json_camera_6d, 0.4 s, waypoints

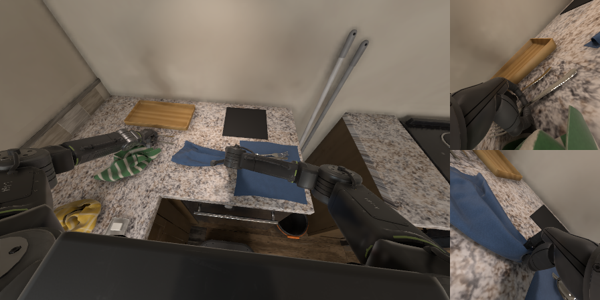R 18 49 713, 0 57 82, -2 -82 57, 0, tips 12 47 98, 20 48 106, 3 44 104, -10 46 102, -23 47 92. L -373 -45 799, 2 46 89, -13 88 -45, 0, tips 16 -31 90, 17 -48 92, 5 -38 53, -9 -36 47, -18 -35 43. Base. Head 6 54. Camera 1541, 0 -58 -81
{"right": {"position": [0.018, 0.049, 0.713], "rotation": [-1.000, 0.020, -0.016, -0.025, -0.819, 0.574], "gripper": 0.000, "thumb": [0.012, 0.047, 0.098], "index": [0.020, 0.048, 0.106], "middle": [0.003, 0.044, 0.104], "ring": [-0.010, 0.046, 0.102], "little": [-0.023, 0.047, 0.092]}, "left": {"position": [-0.373, -0.045, 0.799], "rotation": [0.992, 0.104, -0.072, -0.125, 0.884, -0.450], "gripper": 0.000, "thumb": [0.016, -0.031, 0.090], "index": [0.017, -0.048, 0.092], "middle": [0.005, -0.038, 0.053], "ring": [-0.009, -0.036, 0.047], "little": [-0.018, -0.035, 0.043]}, "base": [0.000, 0.000, 0.000], "head": [0.100, 0.948]}

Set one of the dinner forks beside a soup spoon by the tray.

{"right": {"position": [0.018, 0.049, 0.714], "rotation": [-1.000, 0.020, -0.016, -0.025, -0.818, 0.574], "gripper": 0.024, "thumb": [0.014, 0.015, 0.106], "index": [0.015, 0.050, 0.105], "middle": [0.004, 0.054, 0.105], "ring": [-0.010, 0.051, 0.102], "little": [-0.023, 0.053, 0.092]}, "left": {"position": [-0.373, -0.045, 0.799], "rotation": [0.992, 0.105, -0.072, -0.126, 0.884, -0.450], "gripper": 0.002, "thumb": [0.016, -0.030, 0.089], "index": [0.016, -0.050, 0.091], "middle": [0.005, -0.038, 0.053], "ring": [-0.009, -0.036, 0.047], "little": [-0.018, -0.035, 0.043]}, "base": [0.000, 0.000, 0.000], "head": [0.100, 0.948]}
